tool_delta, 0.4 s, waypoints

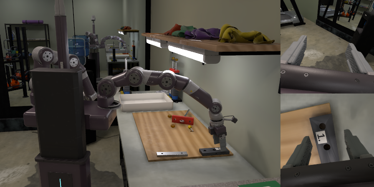R 423 602 1186, 20 98 4, 13 1 -99, 70. L -483 458 1691, -74 10 66, 66 1 75, 84. Base. Camera 662, 0 26 97, 100 0 0

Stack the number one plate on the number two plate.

R494493522500500498500 L500500500 B500500500
